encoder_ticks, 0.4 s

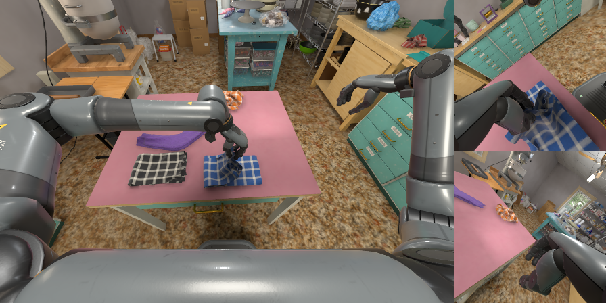R joints 17 49 20 108 66 -90 -13, 561 -422 356, 11 5 -99, 90 42 11, 30, tips 17 23 124, 26 70 125, 6 70 125, -15 70 121. L joints 75 51 -76 121 88 -62 -3, 435 -13 232, -7 25 -97, -4 97 25, 0, tips 16 -46 120, 24 -56 125, 6 -56 123, -13 -51 121. Torso joints 634. Base. Head 0 54. Camera 123 0 694, 58 0 -81, 0 -100 0
2242,2604,2270,3277,2795,1021,1902,30,17,23,124,26,70,125,6,70,125,-15,70,121,2900,2632,1182,3424,3049,1347,2012,0,16,-46,120,24,-56,125,6,-56,123,-13,-51,121,634,0,0,2048,2047,2667

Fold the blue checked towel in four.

2242,2603,2271,3277,2795,1021,1902,30,17,23,124,25,70,125,6,69,125,-14,70,121,2922,2510,1137,3349,2980,1328,2069,0,22,-69,107,22,-38,116,6,-49,120,-13,-51,121,634,0,0,2048,2047,2665
